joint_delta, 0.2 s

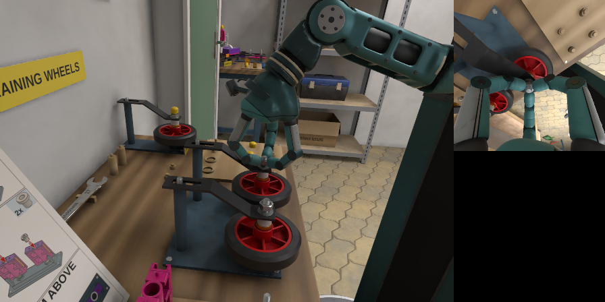R joints 36 -13 121 13 -70 160, 322 -145 85, -1 0 -100, -96 27 1, 13, tips 0 -16 136, 12 7 136, -12 7 136. Torso joints 835. Base. Camera 615 217 329, -46 -78 -43, -87 49 4

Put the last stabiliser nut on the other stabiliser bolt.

R476491505439527593487t500504498i495495496m505495496 B500500500
